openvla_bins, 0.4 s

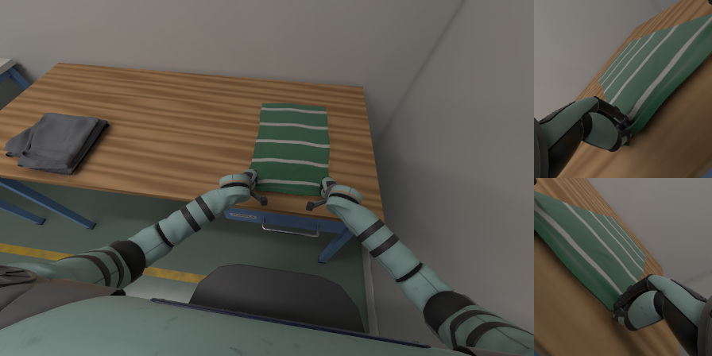R 192 56 743, 1 47 88, 10 -88 46, 2, tips 12 34 103, 18 47 105, 3 51 106. L -52 30 763, 2 47 88, -17 87 -46, 0, tips 13 -38 102, 20 -49 105, 3 -48 105. Base. Head 8 55. Camera 1470, 0 -54 -84

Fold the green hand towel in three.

128 131 125 130 128 128 77 128 125 127 128 137 128 128 134 128 128 128 128 128 128 128 0 128 128 128 128 128 128 128 128 128 128 128 128 128 128
